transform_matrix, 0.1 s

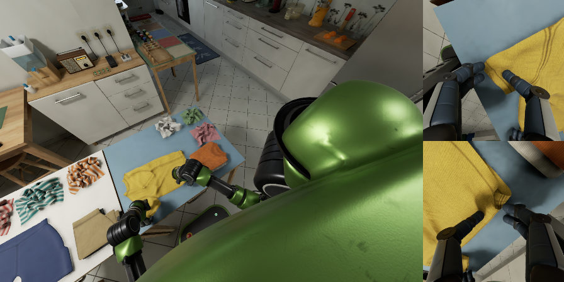R 361 -49 843, 0 0 -100, -76 -65 0, 32, tips 0 -25 145, 12 24 146, -12 24 146. L 323 179 845, 0 -1 -100, 94 -34 0, 30, tips 0 24 145, 12 -23 146, -12 -23 146. Base. Camera 87 -39 1637, 43 -31 -85, -58 -82 0
right matrix: 0.648 -0.762 0.002 0.361 -0.762 -0.648 -0.001 -0.049 0.002 -0.001 -1.000 0.843; gripper: 0.032; thumb: 0.000 -0.025 0.145; index: 0.012 0.024 0.146; middle: -0.012 0.024 0.146
left matrix: 0.335 0.942 0.000 0.323 0.942 -0.335 -0.010 0.179 -0.009 0.004 -1.000 0.845; gripper: 0.030; thumb: 0.000 0.024 0.145; index: 0.012 -0.023 0.146; middle: -0.012 -0.023 0.146
base: 0.000 0.000 0.000

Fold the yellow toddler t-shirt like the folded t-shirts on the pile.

right matrix: 0.648 -0.762 0.002 0.361 -0.762 -0.648 -0.001 -0.049 0.002 -0.001 -1.000 0.841; thumb: 0.000 -0.025 0.146; index: 0.012 0.025 0.146
left matrix: 0.336 0.942 0.000 0.323 0.942 -0.336 -0.010 0.179 -0.009 0.004 -1.000 0.842; thumb: 0.000 0.023 0.145; index: 0.012 -0.024 0.146; middle: -0.012 -0.024 0.146
